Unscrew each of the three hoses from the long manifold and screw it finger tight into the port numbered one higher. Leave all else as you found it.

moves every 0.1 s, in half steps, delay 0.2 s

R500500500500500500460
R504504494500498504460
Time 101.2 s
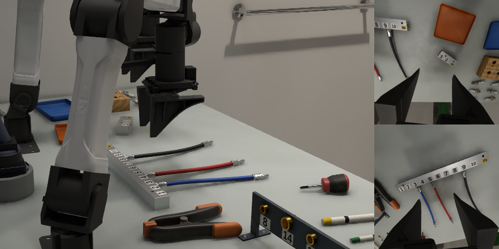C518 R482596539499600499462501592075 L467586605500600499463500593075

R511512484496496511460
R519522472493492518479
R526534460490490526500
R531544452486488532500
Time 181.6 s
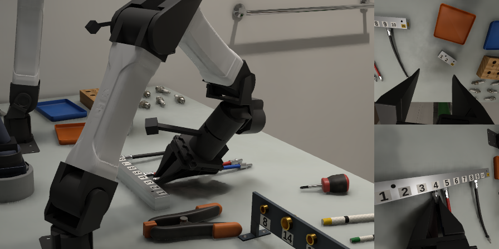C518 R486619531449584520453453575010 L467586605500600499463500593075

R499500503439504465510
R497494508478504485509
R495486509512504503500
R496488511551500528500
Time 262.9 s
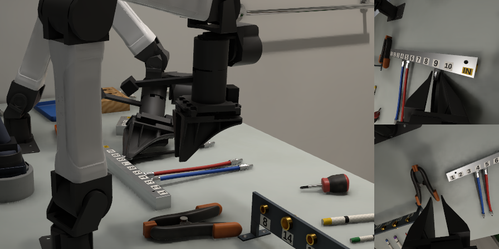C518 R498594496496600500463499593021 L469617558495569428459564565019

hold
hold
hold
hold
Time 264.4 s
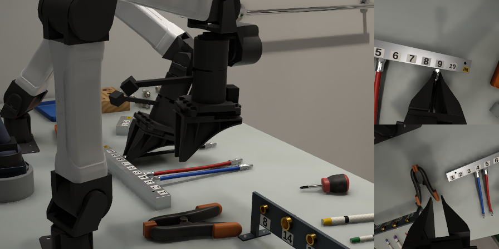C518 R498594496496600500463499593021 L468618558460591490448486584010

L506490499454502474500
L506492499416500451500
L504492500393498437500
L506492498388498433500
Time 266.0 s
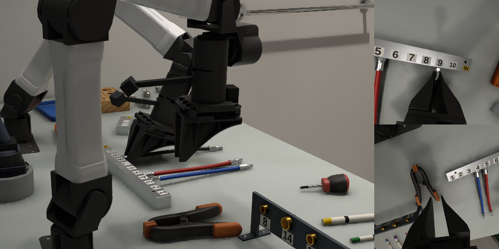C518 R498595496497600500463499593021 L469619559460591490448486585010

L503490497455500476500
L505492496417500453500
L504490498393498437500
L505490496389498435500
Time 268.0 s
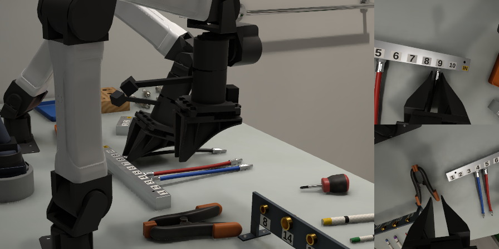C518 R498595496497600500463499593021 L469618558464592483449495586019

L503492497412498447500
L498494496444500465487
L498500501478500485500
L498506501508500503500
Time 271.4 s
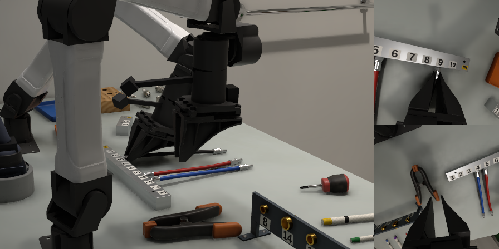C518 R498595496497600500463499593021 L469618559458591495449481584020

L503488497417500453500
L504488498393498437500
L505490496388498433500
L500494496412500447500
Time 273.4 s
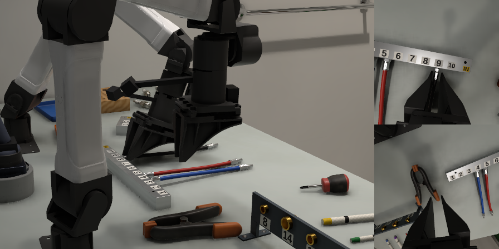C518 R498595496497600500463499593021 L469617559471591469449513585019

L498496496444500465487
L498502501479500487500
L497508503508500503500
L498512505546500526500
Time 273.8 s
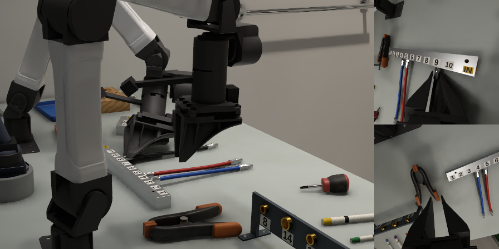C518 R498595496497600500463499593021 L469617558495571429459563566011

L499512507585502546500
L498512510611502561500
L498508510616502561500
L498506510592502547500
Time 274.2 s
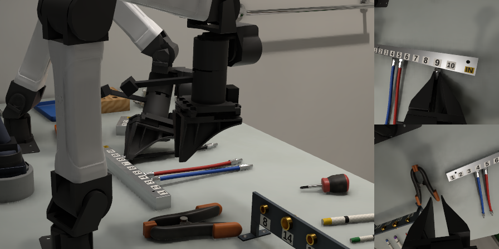C518 R498595496497600500463499593021 L469618558481586452451534580010

L499502509560502529510
L500494504524502509509
R502498499 L503486501493502494500
L506490498454500474500
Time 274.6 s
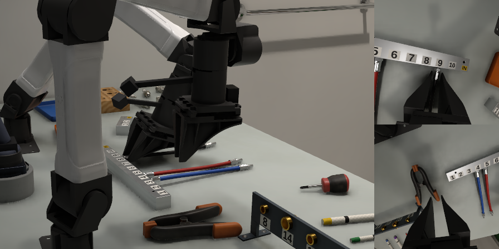C518 R498595496497600500463499593021 L469618559458591495449481584020

L506490498417500453500
L504490498393498439500
L505490496389498435500
L501492493412498447500
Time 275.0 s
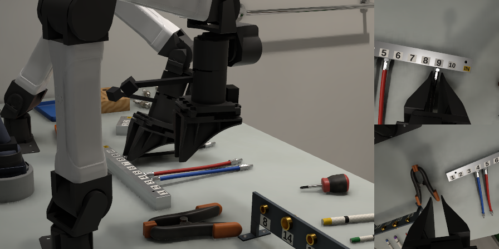C518 R498595496497600500463499593021 L469618559471590468449513585019

L498494494442500466487
L497500499478500485500
L498506501507500501500
L497510503547500523500
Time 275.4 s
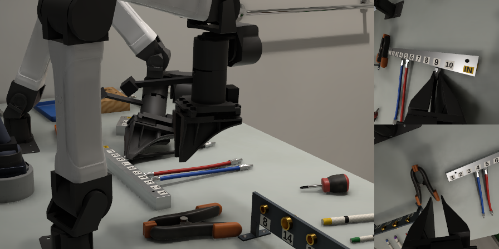C518 R498595496497600500463499593021 L470617558494571429459563566010

L498510505585502546500
L497510508611502561500
L497506508616500563500
L497502508591502546500
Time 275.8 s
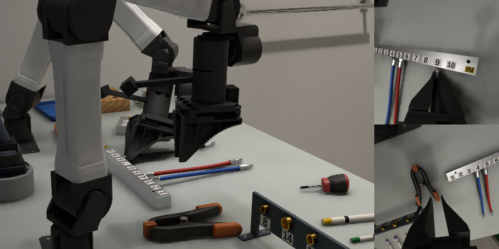C518 R498595496497600500463499593021 L469618558481586452451535580010

L499500507558502527510
L501490502522502510509
L504484498494500496500
L503490497454500474500
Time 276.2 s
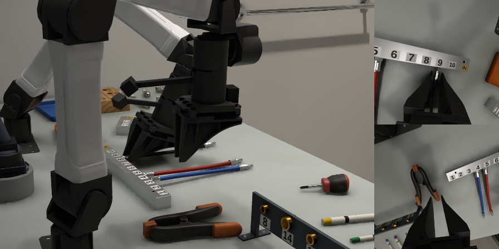C518 R498595496497600500463499593021 L469618559458591495449481584020

L506492498417500453500
L504492500391498438500
L506492498386498433500
L501494497412500447500
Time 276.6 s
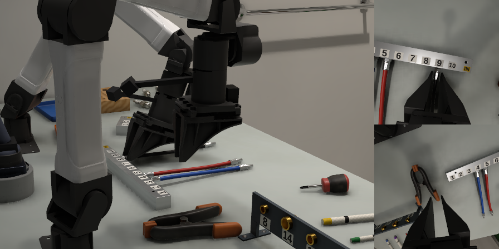C518 R498595496497600500463499593021 L469617559471590468448513585019

L497492499444500465487
L498492501472498481500
hold
L496492500494500496500
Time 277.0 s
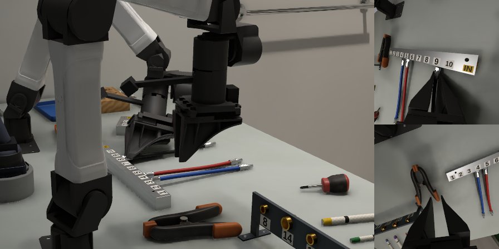C518 R498595496497600500463499593021 L470617558495570429459563566010

hold
hold
L497502499503500503500
L496508502517500510500
L497510503551500528500
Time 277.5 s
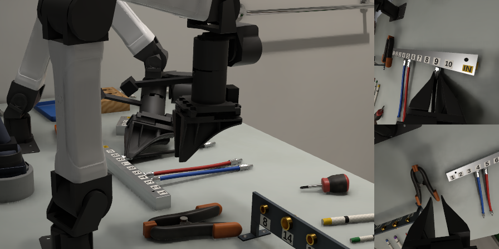C518 R498595496497600500463499593021 L470617558497569428460565564010

L501510506588502547500
L499510507611502561500
L498506510616502563500
L499504509592502547500
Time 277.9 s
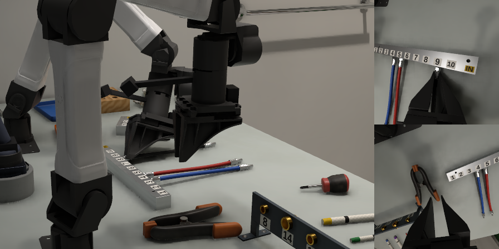C518 R498595496497600500463499593021 L469618558482586451451535580010

L501500506558502529510
L501492502522502510509
L503484501493502494500
L504488498454502474500
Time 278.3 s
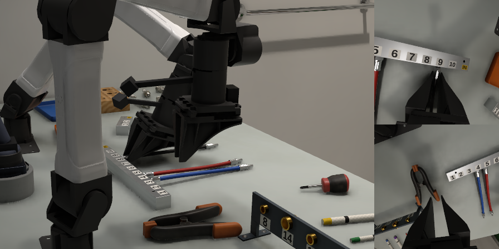C518 R498595496497600500463499593021 L469618559458590495449481584020

L506490498417500453500
L504492498393498437500
L503492497388498433500
L498492496412500447500
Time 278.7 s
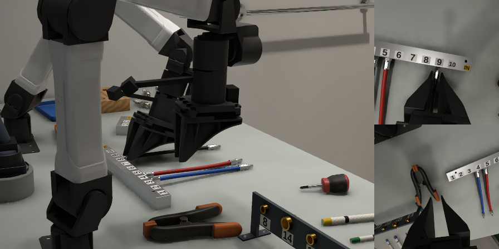C518 R498595496497600500463499593021 L469617559471590468448514585019

L496494495444500465487
L497500499479500487500
L496506502508500503500
L498508505547500523500
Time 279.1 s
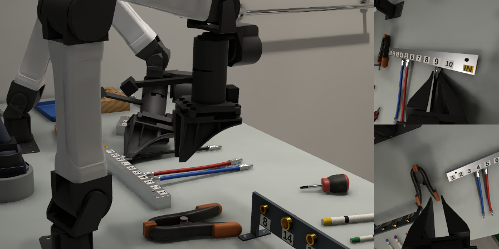C518 R498595496497600500463499593021 L470617558495571429459563566011

L499510507584502544500
L497510508611502561500
L497508508614502562500
L497506508592502547500
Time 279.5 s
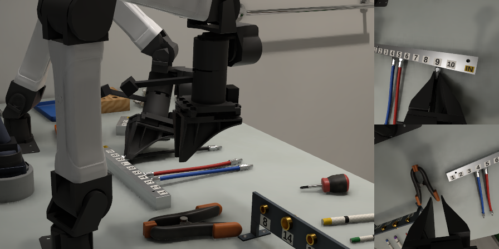C518 R498595496497600500463499593021 L469618558482586452451535580010

L499502507560502529510
L499496503524502509509
L501488502494502496500
L504490498454502474500
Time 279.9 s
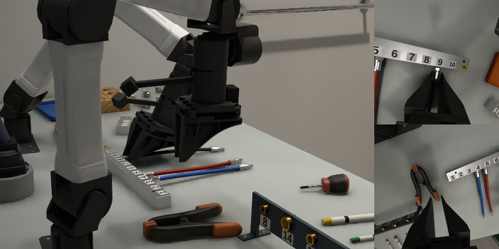C518 R498595496497600500463499593021 L469618559458591495449481584020

L505492496417500453500
L503490497393498439500
L505490496389498435500
L500492496412500447500
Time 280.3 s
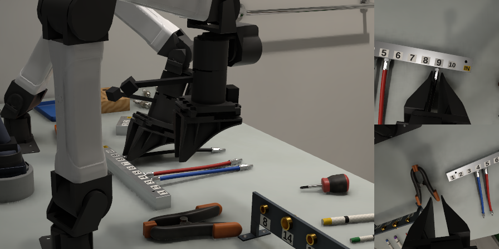C518 R498595496497600500463499593021 L469618559472590468448514585019

L497494497444500465487
L500500500479500487500
L500506500508500503500
L501510502548500525500
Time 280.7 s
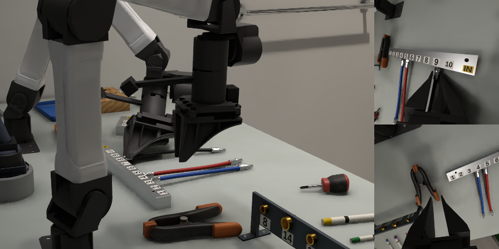C518 R498595496497600500463499593021 L469617558495570429459563566011

L501510506584500544500
L501510508610502559500
L499508509614502562500
L500504511592502547500
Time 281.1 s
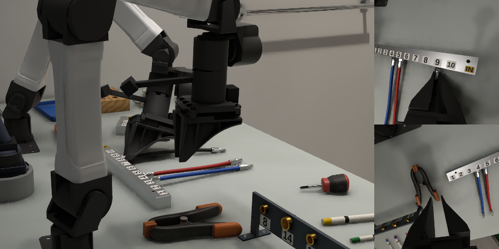C518 R498595496497600500463499593021 L469618558481586452451534580010

L501502508559502527510
L503494503523502508509
L504486500493502494500
L504488498454502474500
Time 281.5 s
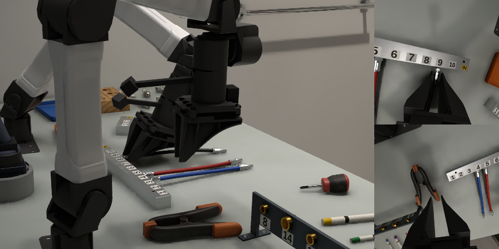C518 R498595496497600500463499593021 L469618559458590495449481584020

L504490498417500453500
L502490499391498438500
L503490497389498435500
L499492494412498447500
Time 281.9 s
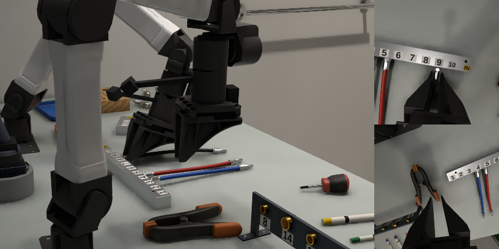C518 R498595496497600500463499593021 L469617559471590468448513585019

L496494495444500465487
L497500499478500485500
L500508500507500501500
L499510503547500523500
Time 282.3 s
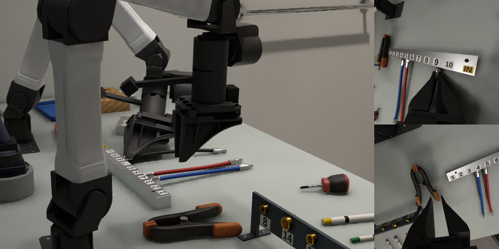C518 R498595496497600500463499593021 L469617558495570429459563566010

L498512505585502546500
L499510507613502560500
L498508510616502561500
L499504507592502547500
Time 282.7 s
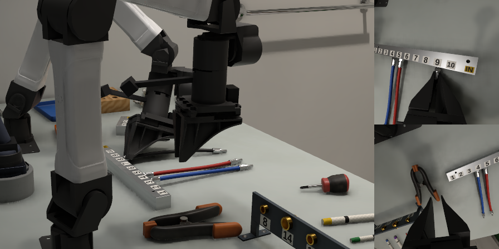C518 R498595496497600500463499593021 L469618558481586452451534580010

L501502506558502529510
L501494502524502509509
L504488498493502494500
L505490496453502472500
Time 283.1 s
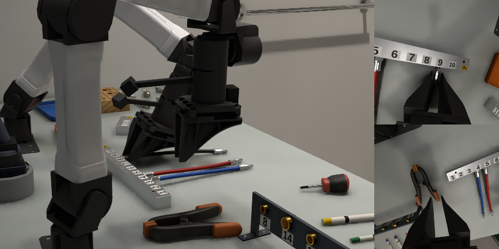C518 R498595496497600500463499593021 L469618559457590495449480584019

L507492495416500451500
L504490498393498439500
L503490497387498435500
L498492496412500447500
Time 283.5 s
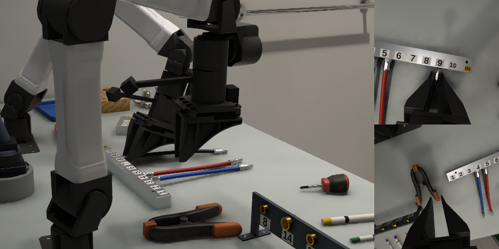C518 R498595496497600500463499593021 L469618558472591468448513585019

L497492497441500464487
hold
L500492500487500490500
hold
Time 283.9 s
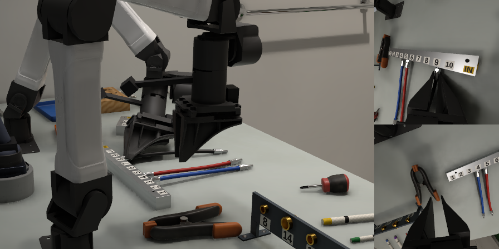C518 R498595496497600500463499593021 L469618558495570429459563566011

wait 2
L497500499504500500500
L497506499518500507500
L499510503552500525500
L498510505590502546500
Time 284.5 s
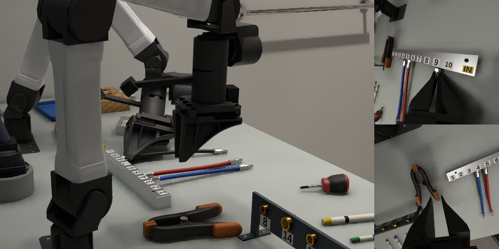C518 R498595496497600500463499593021 L469618558495569427460565564010

L497510508611502561500
L496508511614502562500
L498504510590502546500
L499500507560502529510
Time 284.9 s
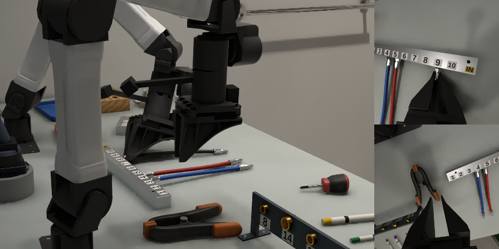C518 R498595496497600500463499593021 L469618558477588460449524583010

L500490504524502511509
L503482503494502496500
L506488499454502474500
L508492499416500451500
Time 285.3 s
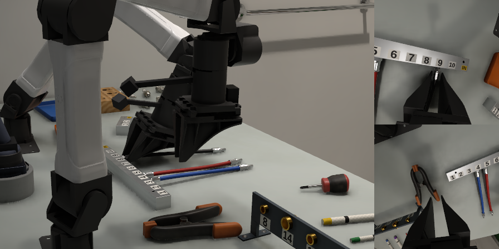C518 R498595496497600500463499593021 L468618559458590495449480584020

L504492498393498437500
L503490497389498435500
L500492496412500447500
L497494497444500465487
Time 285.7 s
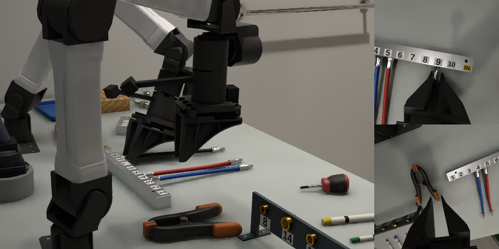C518 R498595496497600500463499593021 L469617559476589460449523583019

L497500499478498485500
L498508501508500503500
L497512503548500525500
L499512507587502545500
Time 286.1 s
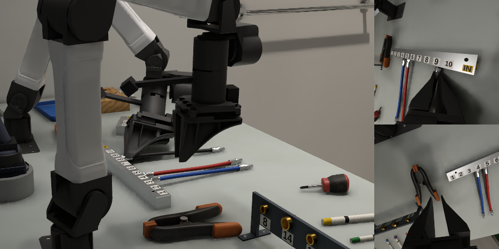C518 R498595496497600500463499593021 L469617558495570429459564565010

L498512510611502561500
L496510511616502563500
L496508511595502548500
L499504509560502529510
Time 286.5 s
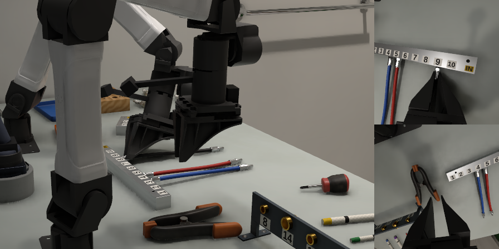C518 R498595496497600500463499593021 L469618558478588458449526582010

L499496503524502511509
L502488499494502496500
L503490497456502473500
L505492496419500452500
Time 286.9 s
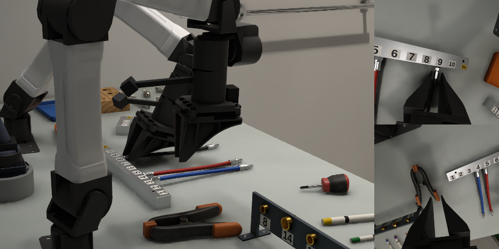C518 R498595496497600500463499593021 L469618559458591495449481584019

L502492499393498437500
L503490497389498435500
L500492496412500447500
L498494496444500465487
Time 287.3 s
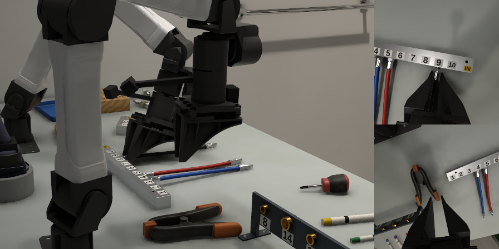C518 R498595496497600500463499593021 L469617559476589461449523583019

L500500500478500485500
L498506501508500503500
L499510503547500523500
L500510504585502546500
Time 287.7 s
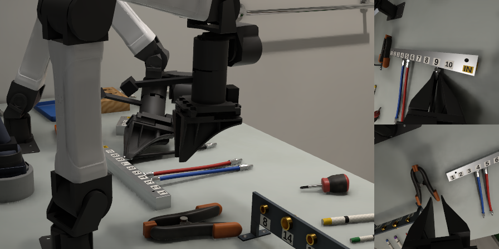C518 R498595496497600500463499593021 L469617558495570429459563566010

L499510507611502561500
L498506510614502562500
L499504509590502546500
L501502508558502527510
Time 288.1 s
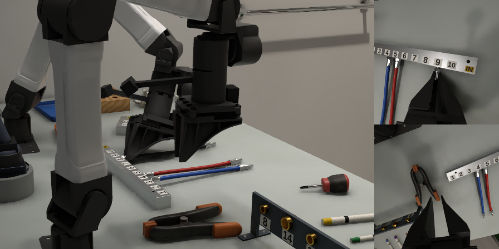C518 R498595496497600500463499593021 L469618558477588460449524583010

L502492504524502509509
L503486501493502494500
L506490498454502474500
L506492499416500451500
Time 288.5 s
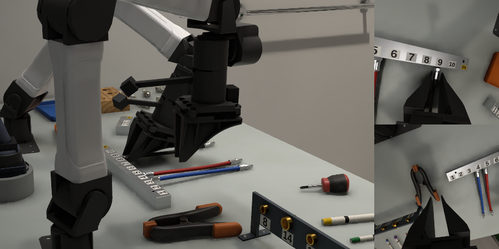C518 R498595496497600500463499593021 L469618559457590495449480584019

L504490500393498437500
L506490498388498433500
L502492495412500447500
L498494494444500465487
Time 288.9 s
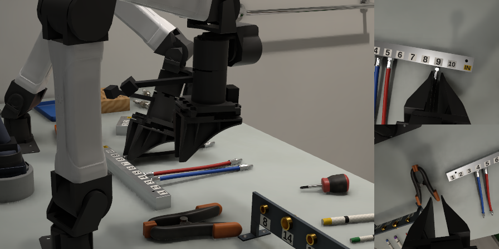C518 R498595496497600500463499593021 L469617559476589460449523583019

L497500499479498487500
L496508500508500503500
L496510502548500525500
L497510503585502546500
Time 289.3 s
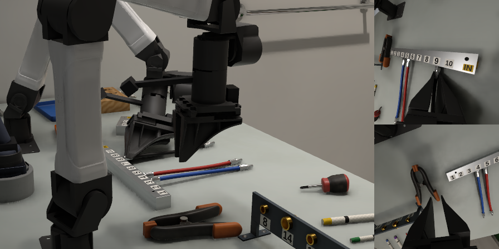C518 R498595496497600500463499593021 L470617558495570429459564565010

L496508506611502561500
L497506508615502564500
L497502508590502548500
L499500507558502529510
